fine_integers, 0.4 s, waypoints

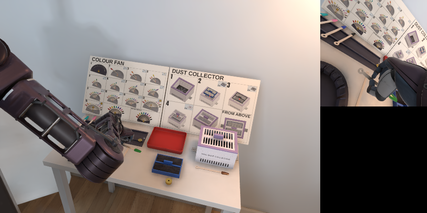R 131 -511 56, 0 0 -100, 39 -92 0, 0, tips 15 29 91, 16 45 92, 5 37 55, -9 34 50, -17 32 46. Base. Camera -502 -142 722, 63 -56 -55, -64 -76 5
13100,-51111,5575,-30734,-6322,61,0,1479,2906,9078,1562,4533,9191,506,3678,5528,-857,3363,5033,-1714,3231,4553,0,0,0

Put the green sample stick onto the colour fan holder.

16021,-48289,5538,-27644,-14712,33,0,1557,3439,8750,1656,3965,8906,501,3680,5520,-885,3389,4988,-1699,3297,4558,-5,12,2
